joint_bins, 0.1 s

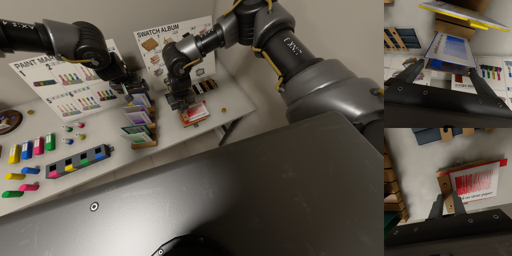R joints 93 10 -113 104 -67 -2 -3, 461 -83 873, 0 0 -100, 11 -99 0, 23. L joints 107 13 -125 100 -52 -10 -14, 602 113 950, 38 -6 -92, 15 99 0, 110. Torso joints 755. Base. Head -18 65. Camera 109 -18 1429, 41 -13 -90, -30 -95 0

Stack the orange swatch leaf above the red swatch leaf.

126 128 127 126 129 126 126 42 129 127 124 128 132 128 129 255 129 128 128 128 128 128
